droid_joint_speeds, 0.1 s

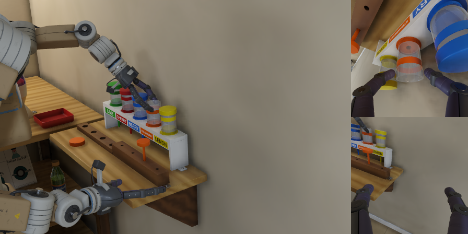R joints -37 5 -7 107 -7 8 78, 329 -196 113, 94 26 -21, 29 -94 16, 126, tips 0 -74 146, 0 74 147. L joints 59 23 -54 59 -53 -17 -35, 590 144 174, 45 -46 -76, 71 70 0, 52, tips 0 35 146, 0 -34 146. Torso joints 619. Base. Camera -221 -1208 741, 52 78 -36, 82 -57 -4

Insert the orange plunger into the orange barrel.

[0.00, 0.00, 0.00, 0.00, 0.00, 0.00, 0.00, 0.00, 0.000, 0.000, 0.000, 0.000, 0.000, 0.000, 0.12, 0.06, 0.08, 0.20, -0.24, -0.10, 0.22, 0.58, 0.000, 0.000, 0.000, 0.000, 0.000, 0.000, 0.000, 0.000, 0.000, 0.00]
